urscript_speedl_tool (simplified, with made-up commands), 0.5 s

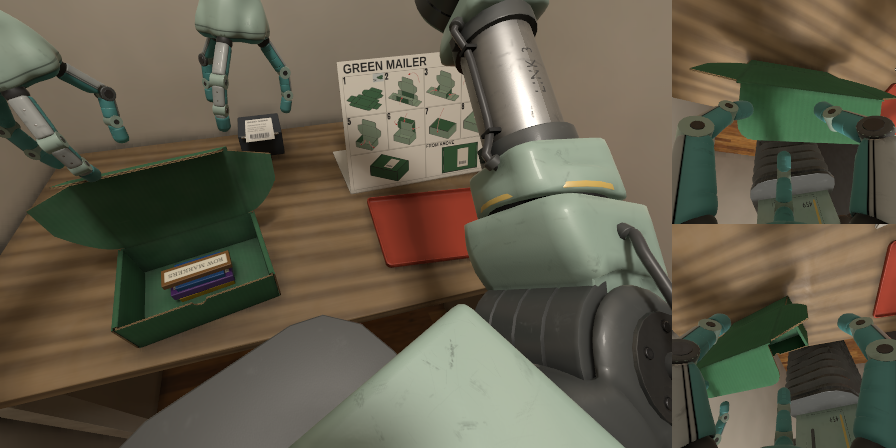R -148 214 434, -12 98 -17, 82 0 -57, 125, tips 0 -71 147, 62 35 147, -61 35 147. L -320 216 310, 13 99 1, 45 -7 89, 76, tips 0 45 147, 40 -23 147, -40 -23 147. Base. Head -36 49. Camera 1303, 0 75 66, 100 0 0

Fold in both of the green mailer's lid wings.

right: speedl(in_tool([-0.025, -0.019, 0.003, 0.00, 0.00, 0.00]), a=5)
right: rq_move(30)
right: set_thumb([0.000, 0.000, 0.000])
right: set_index([0.000, 0.000, 0.000])
right: set_middle([0.000, 0.000, 0.000])
left: speedl(in_tool([0.026, 0.003, -0.007, 0.00, -0.03, -0.14]), a=5)
left: rq_move(88)
left: set_thumb([0.000, 0.014, 0.000])
left: set_index([0.013, -0.007, 0.000])
left: set_middle([-0.012, -0.008, 0.000])
set_base([0.000, 0.000, 0.000])
set_head([0.00, 0.00])
